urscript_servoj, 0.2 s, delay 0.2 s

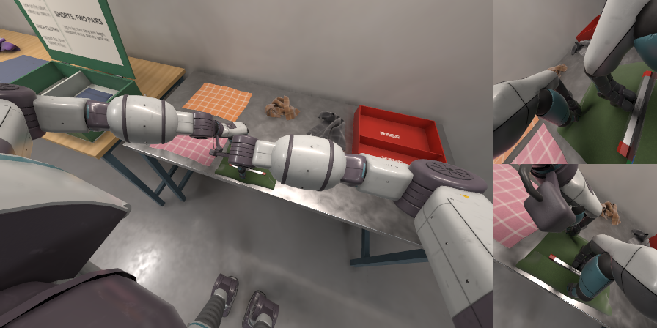R joints 82 13 -98 111 35 -89 94, 497 186 32, -17 -2 -99, 98 12 -17, 42, tips 22 32 152, 30 94 154, 6 95 154. L joints 74 69 -88 115 28 -29 46, 619 266 27, 16 -5 -98, -85 49 -17, 0, tips 17 -50 153, 29 -60 154, 5 -65 155. Torso joints 512. Base. Head 24 57. Camera 156 29 670, 49 22 -84, 41 -91 0
servoj([1.4396, 0.2254, -1.7022, 1.9303, 0.6024, -1.5485, 1.6469]) # right
rq_move(165) # right
set_thumb([0.022, 0.032, 0.152]) # right
set_index([0.030, 0.094, 0.154]) # right
set_middle([0.006, 0.095, 0.154]) # right
servoj([1.2836, 1.2051, -1.5388, 2.0065, 0.4912, -0.4977, 0.8072]) # left
rq_move(255) # left
set_thumb([0.017, -0.050, 0.153]) # left
set_index([0.029, -0.060, 0.154]) # left
set_middle([0.005, -0.065, 0.155]) # left
set_torso([0.512])
set_base([0.000, 0.000, 0.0000])
set_head([0.4212, 1.0014])

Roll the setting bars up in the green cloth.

servoj([1.4459, 0.2220, -1.6733, 1.8876, 0.7040, -1.5284, 1.5983]) # right
rq_move(163) # right
set_thumb([0.022, 0.026, 0.153]) # right
set_index([0.030, 0.090, 0.155]) # right
set_middle([0.006, 0.090, 0.154]) # right
servoj([1.2815, 1.2038, -1.5398, 2.0040, 0.4900, -0.4960, 0.8074]) # left
set_thumb([0.025, -0.084, 0.138]) # left
set_index([0.028, -0.039, 0.144]) # left
set_middle([0.007, -0.052, 0.149]) # left
set_head([0.4196, 1.0009])
